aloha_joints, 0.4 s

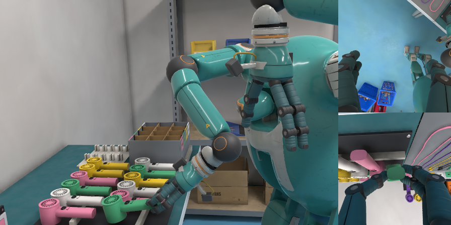R joints 110 2 -106 81 60 -93 48, 493 63 71, 69 -38 -62, 48 88 0, 21, tips 0 -19 144, 12 21 146, -12 18 145. L joints 92 100 -54 115 -66 103 -47, 359 358 317, 0 0 -100, 0 -100 0, 126, tips 0 75 145, 12 -74 147, -12 -74 147. Torso joints 468. Base. Camera 720 868 497, -32 -92 -23, -94 34 -5
[1.603, 1.737, -0.939, 2.011, -1.145, 1.804, -0.823, 1.00, 0.000, 0.075, 0.145, 0.012, -0.074, 0.147, -0.012, -0.074, 0.147, 1.914, 0.043, -1.851, 1.421, 1.041, -1.619, 0.837, 0.17, 0.000, -0.019, 0.144, 0.012, 0.021, 0.146, -0.012, 0.018, 0.145, 0.468, 0.000, 0.000, 0.000]

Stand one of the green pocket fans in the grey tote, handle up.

[1.603, 1.736, -0.939, 2.012, -1.145, 1.804, -0.822, 1.00, 0.000, 0.075, 0.145, 0.012, -0.074, 0.147, -0.012, -0.074, 0.147, 2.025, 0.289, -1.604, 1.535, 1.284, -1.598, 0.620, 0.05, 0.000, 0.009, 0.130, 0.012, -0.005, 0.135, -0.012, -0.003, 0.136, 0.468, 0.000, 0.000, 0.000]
